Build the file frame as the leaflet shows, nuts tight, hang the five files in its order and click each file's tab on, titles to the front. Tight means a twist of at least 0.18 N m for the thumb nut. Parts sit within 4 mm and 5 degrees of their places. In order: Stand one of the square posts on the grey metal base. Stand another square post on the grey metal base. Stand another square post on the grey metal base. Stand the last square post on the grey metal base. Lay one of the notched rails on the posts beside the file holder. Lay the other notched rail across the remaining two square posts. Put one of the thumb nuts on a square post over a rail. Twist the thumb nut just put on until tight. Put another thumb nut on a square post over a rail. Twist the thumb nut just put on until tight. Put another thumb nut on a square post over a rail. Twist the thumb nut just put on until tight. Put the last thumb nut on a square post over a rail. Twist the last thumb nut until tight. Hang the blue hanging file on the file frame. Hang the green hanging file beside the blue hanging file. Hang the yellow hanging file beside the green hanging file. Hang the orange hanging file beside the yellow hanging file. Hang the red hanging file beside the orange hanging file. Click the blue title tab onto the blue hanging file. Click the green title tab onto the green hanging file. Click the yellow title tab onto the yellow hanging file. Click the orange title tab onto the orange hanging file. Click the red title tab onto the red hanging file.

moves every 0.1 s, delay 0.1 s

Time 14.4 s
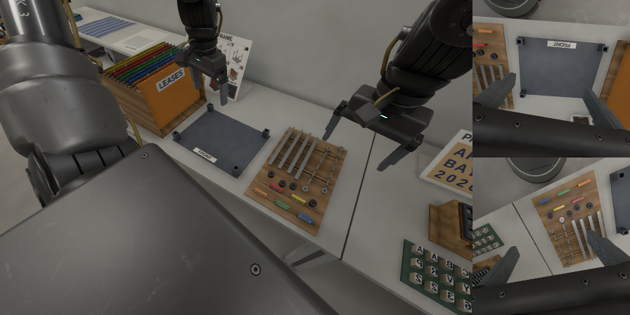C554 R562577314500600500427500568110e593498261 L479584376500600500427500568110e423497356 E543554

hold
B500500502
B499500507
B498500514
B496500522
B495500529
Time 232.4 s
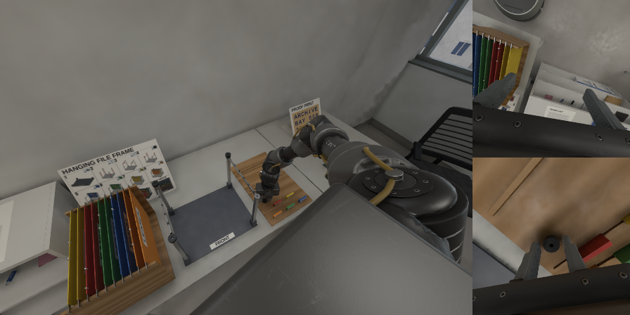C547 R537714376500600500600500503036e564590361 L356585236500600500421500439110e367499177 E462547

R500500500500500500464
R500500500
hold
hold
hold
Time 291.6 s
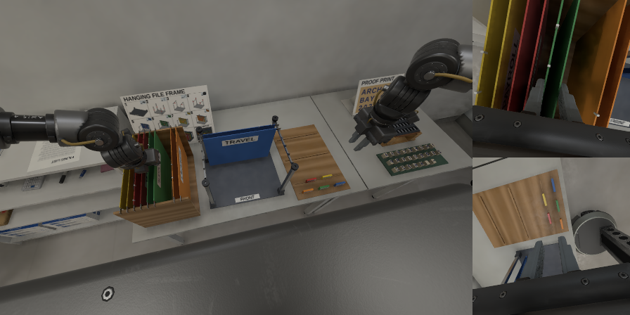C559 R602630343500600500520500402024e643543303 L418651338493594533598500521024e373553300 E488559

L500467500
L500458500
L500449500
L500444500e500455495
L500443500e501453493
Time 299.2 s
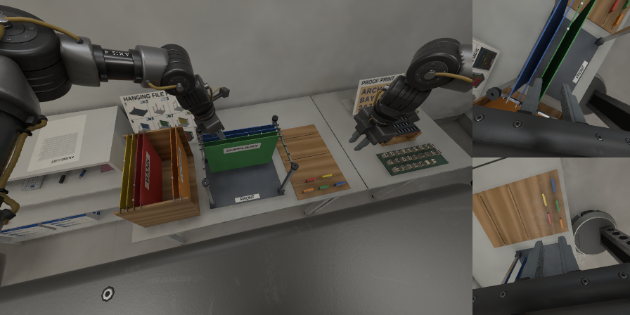C559 R602630343500600500520500402024e643543303 L479632356525596514554498416031e413538320 E488559

L443503484499476503500e457497487
L442503483499476503500e456494484
L442502483499475502500
L442502483500475501500
L441502484501475501500
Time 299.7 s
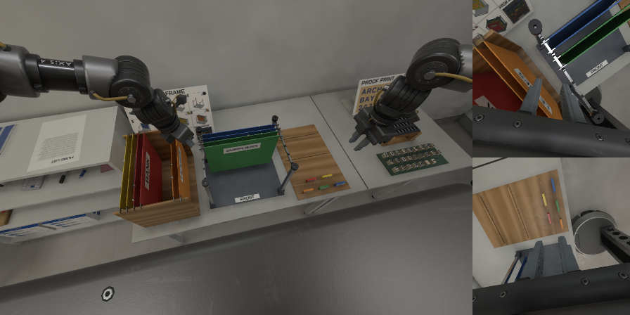C559 R602630343500600500520500402024e642543303 L449633348514597521584500446031e390537312 E488559

L442502484501476501500
L442502484502476501500e462499474
L443502484502476501500e463500472
L444502484503476500500e463500469
L442503483503476500500e464502467
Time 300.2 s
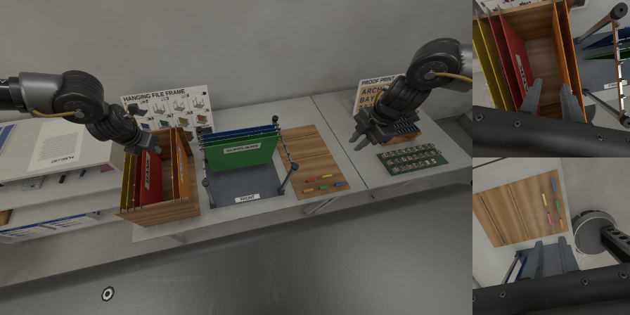C559 R602630343500600500520500402024e642543303 L420634340502596528599501487031e370537298 E488559

L443503484504476500500e466503465
L449510485504479500500e472509469
L458517488504483499500
L474523493502489500500
L487526496501494500500
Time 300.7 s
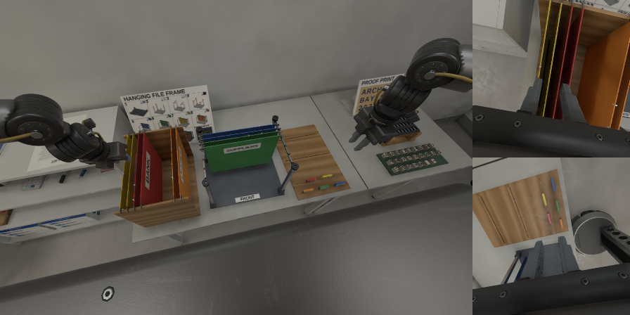C559 R602630343500600500520500402024e643543303 L397641334493594533598500520031e357543283 E488559

L497517499
L499507500
hold
hold
hold
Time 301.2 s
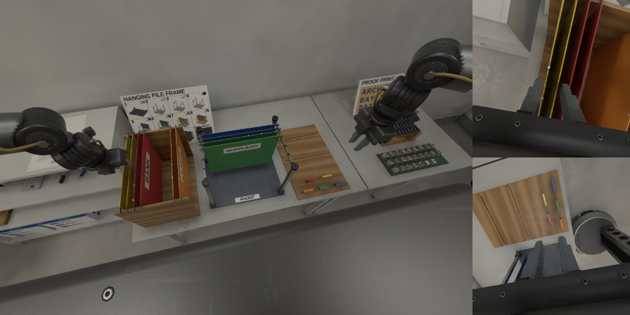C559 R602630343500600500520500402024e642543303 L396645333493594534598500521031e356546283 E488559

hold
L501509501
L502517501
L501519500
L500514500
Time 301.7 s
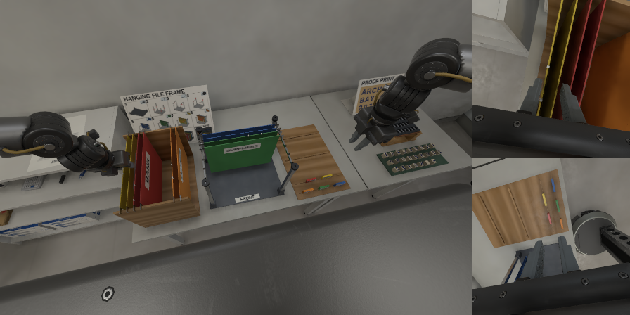C559 R602630343500600500520500402024e642543303 L396651333493594533598500521031e357550284 E488559

L500509499
hold
L500501500
hold
L500500500500500500469
hold
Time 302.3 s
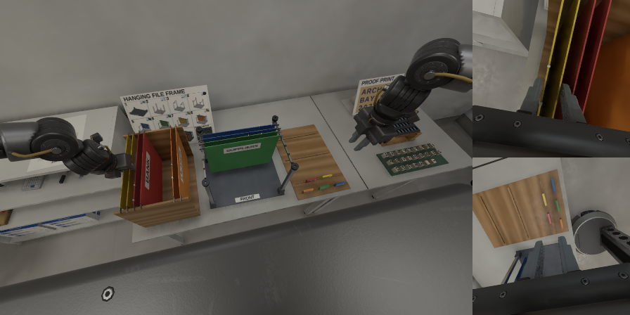C559 R602630343500600500520500402024e642543303 L396653334493594534598500521025e357551284 E488559

hold
hold
hold
hold
L500491500
L500481500
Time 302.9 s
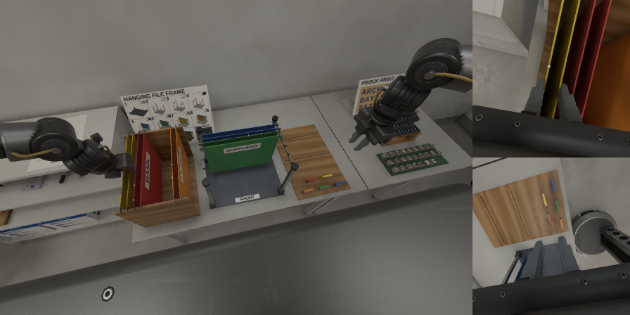C559 R602630343500600500520500402024e643543303 L397652333493594533598500521024e357551284 E488559

L500468500e498477497
L500459499e498469496
L500449500
L500445500
L500443500
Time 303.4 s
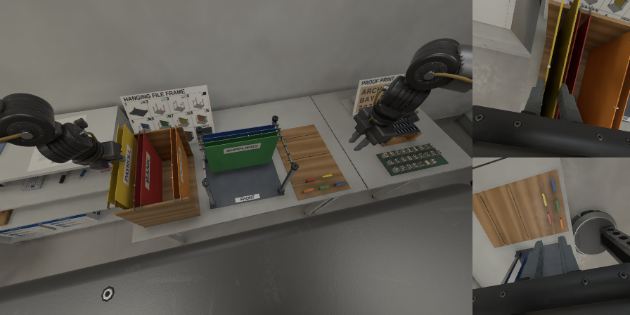C559 R602630343500600500520500402024e642543303 L396631333493594534598500521024e356536281 E488559

L500442500e501462489
L500442500e502461488
L500441501e503462487
L500442501e504465486
L501442500500501500500e506467486
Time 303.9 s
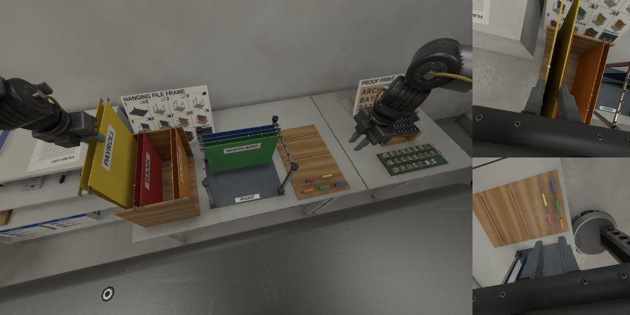C559 R602630343500600500520500402024e642543303 L396598333493594534598500521024e356517274 E488559

L508446501499503500500e509466490
L517451503498507501500e517461496
L533469507497513501500e525467510
L549485511496520501500e529477523
L558497512496524501500e532487532
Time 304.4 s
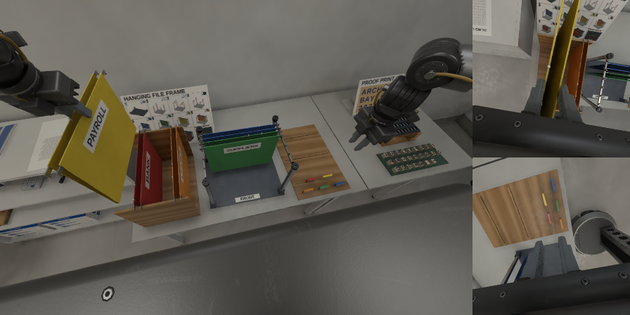C559 R602629344500600500520500402024e643543303 L409582336497595531600501504024e366502276 E488559

L559500512496524501500e532492533
L559501511497524500500e533495531
L557500510497524499500e531500531
L557499510498524499500
L557499510499524499500
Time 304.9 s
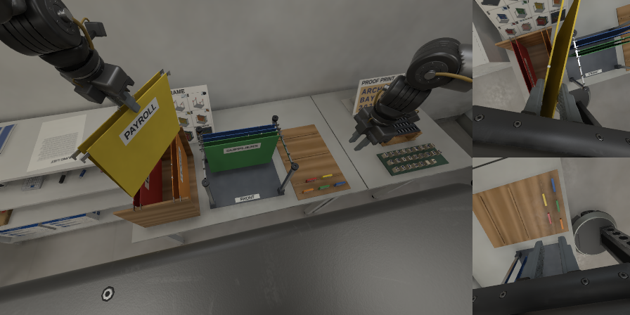C559 R602630343500600500520500402024e642543303 L438582341508597523593501462024e383500292 E488559

L558500511499525499500
L558500511499524498500
L558500511500524498500
L557500510501524498500e539502519
L557499510501524497500e540501517
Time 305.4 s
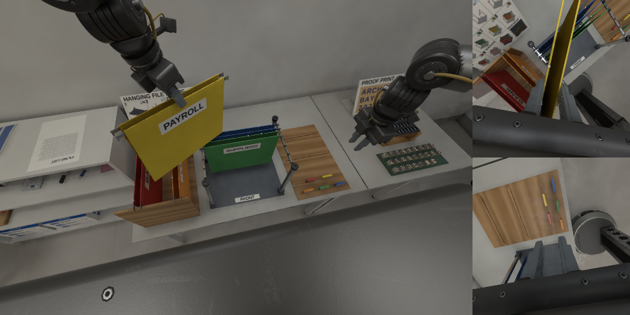C559 R602630343500600500520500402024e642543303 L468582346519597516568499427024e402501304 E488559

L557499510501524497500
L557499510502524496500
L557500510503523496500
L555503510503522496500
L552510510503521496500
